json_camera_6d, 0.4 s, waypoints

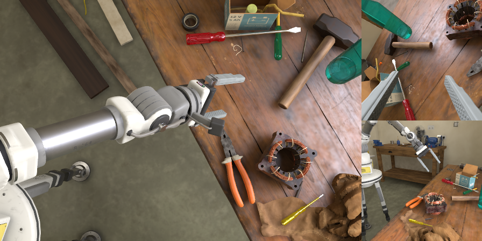R 104 -51 752, 65 -15 74, -36 80 48, 80. Camera 1693, 0 -15 -99
{"arm": {"position": [0.104, -0.051, 0.752], "rotation": [0.665, 0.580, -0.470, -0.363, 0.801, 0.476], "gripper": 0.080}}

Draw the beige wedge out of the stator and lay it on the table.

{"arm": {"position": [0.204, 0.026, 0.761], "rotation": [0.593, 0.098, -0.799, 0.135, 0.966, 0.219], "gripper": 0.080}}
